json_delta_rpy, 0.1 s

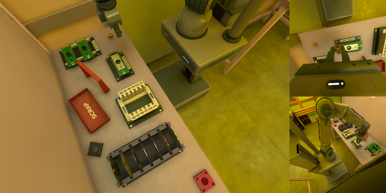R 438 -51 1006, -7 -1 -100, 9 100 -2, 22. Base. Camera 546 428 1440, -15 -35 -93, -88 47 -4

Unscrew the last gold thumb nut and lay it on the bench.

{"arm": {"position": {"x": -7.5, "y": -15.8, "z": -1.6}, "rotation": {"roll": 0.1, "pitch": -0.6, "yaw": -1.8}, "grip": 0.00}}
